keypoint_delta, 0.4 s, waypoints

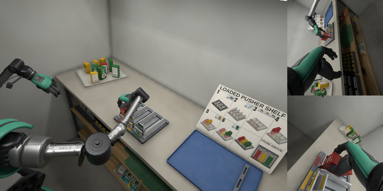R -76 672 751, -6 99 15, -71 -14 69, 39, tips 14 20 124, 23 73 125, 6 74 125, -10 43 56, -22 41 51. L -503 609 792, 13 92 38, -95 0 31, 51, tips 15 -14 125, 24 -79 126, 6 -80 126, -10 -40 66, -22 -39 59. Base. Camera 772, 4 60 80, 100 -6 0

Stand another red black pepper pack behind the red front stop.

R499498499505501499499499505t500498500i500502500m500501500r500500500l501500501 L501501501504500498495500501t500500500i500500500m500499500r500500499l500500500 B500500499
